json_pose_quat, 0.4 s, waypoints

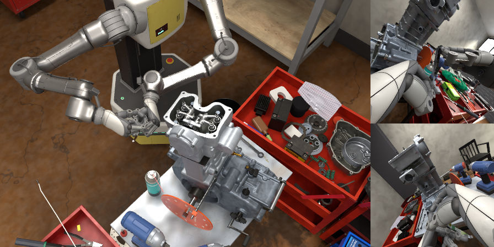R 426 -421 251, 24 89 -37, 96 -26 0, 0, tips 18 40 122, 19 62 124, 7 47 71, -11 45 64. L 402 -462 155, -1 -95 -30, -100 3 -7, 0, tips 23 -48 87, 19 -50 134, 6 -47 81, -11 -43 72. Camera 998 -829 1361, -35 38 -86, 73 69 1
{"right": {"position": [0.426, -0.421, 0.251], "rotation": [0.341, -0.660, -0.502, -0.443], "gripper": 0.000, "thumb": [0.018, 0.040, 0.122], "index": [0.019, 0.062, 0.124], "middle": [0.007, 0.047, 0.071], "ring": [-0.011, 0.045, 0.064]}, "left": {"position": [0.402, -0.462, 0.155], "rotation": [0.406, 0.547, -0.592, 0.431], "gripper": 0.000, "thumb": [0.023, -0.048, 0.087], "index": [0.019, -0.050, 0.134], "middle": [0.006, -0.047, 0.081], "ring": [-0.011, -0.043, 0.072]}}

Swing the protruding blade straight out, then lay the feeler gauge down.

{"right": {"thumb": [0.018, 0.045, 0.120], "index": [0.019, 0.058, 0.122], "ring": [-0.011, 0.044, 0.063]}, "left": {"position": [0.408, -0.464, 0.155], "rotation": [0.406, 0.547, -0.591, 0.432], "thumb": [0.022, -0.048, 0.087], "index": [0.019, -0.052, 0.135]}}
